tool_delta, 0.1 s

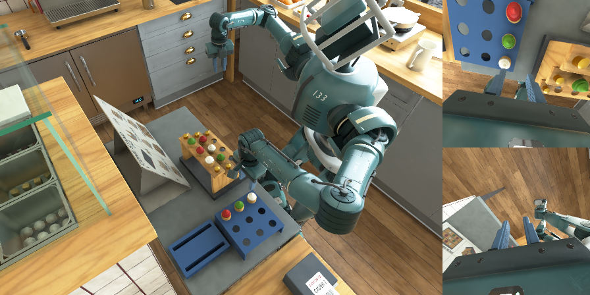R -17 748 1074, -1 100 -1, 95 1 31, 29. L 77 821 532, -1 100 0, -59 -1 81, 42. Base. Camera 966, -1 77 64, 100 1 0

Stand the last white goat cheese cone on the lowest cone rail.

R500500500 L498473517500500501500 B500500500
